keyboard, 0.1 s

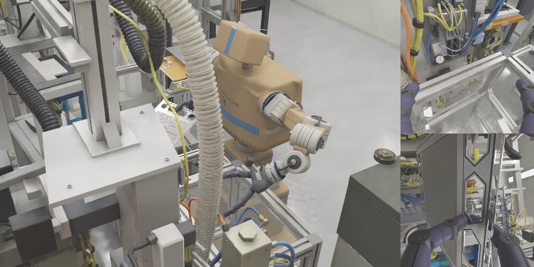R -99 1124 1860, -68 -19 -70, 6 -98 21, 0, tips 0 -7 144, 0 6 146. L 89 910 1037, -82 57 7, 0 -12 99, 126, tips 0 75 146, 0 -74 147. Camera 1434, 1 56 83, 100 -1 0

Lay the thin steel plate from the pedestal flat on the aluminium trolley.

R> a10 r11 s12 k1 q3 j3
